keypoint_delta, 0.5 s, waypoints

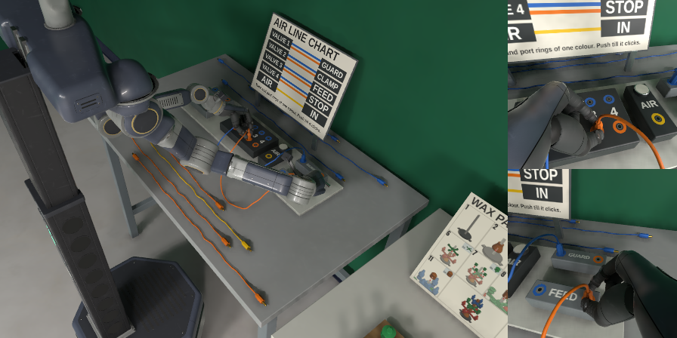R 167 1064 1022, -30 82 49, 84 -2 54, 1, tips 16 36 123, 17 59 125, 7 45 63, -10 43 56, -22 42 51. L -7 1064 1273, 40 80 -45, -73 -2 -68, 1, tips 16 -36 124, 16 -58 125, 6 -45 62, -10 -43 56, -22 -42 50. Base. Camera 1980, 1 70 72, 100 -1 0

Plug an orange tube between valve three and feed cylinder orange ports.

R500499501503499502496499497t500501500i500499500m500500500l500500500 L501500499501502502495502496t501490495i502511495m500501505r500502504l500501502
